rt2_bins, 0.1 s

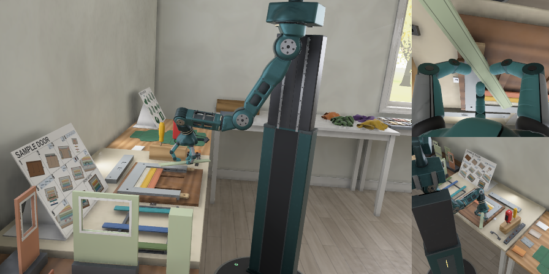R 183 -394 857, 3 -3 -100, 100 9 3, 37, tips 0 -27 136, 24 14 136, -23 13 135. Base. Camera 1516 465 1379, -84 -48 -24, -51 86 7

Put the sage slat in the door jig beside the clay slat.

0 133 134 126 124 120 106 197 128 128 128 128 128 128 128 128 128 128 128 128
